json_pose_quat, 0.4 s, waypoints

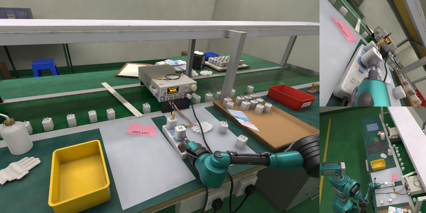R 430 -261 64, 71 -70 0, -32 -33 89, 40. Camera 327 260 496, 32 -80 -50, -92 -39 3
{"arm": {"position": [0.430, -0.261, 0.064], "rotation": [0.569, 0.697, 0.111, 0.421], "gripper": 0.040}}

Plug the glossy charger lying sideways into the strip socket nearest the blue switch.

{"arm": {"position": [0.434, -0.237, 0.098], "rotation": [0.435, 0.680, 0.247, 0.536]}}
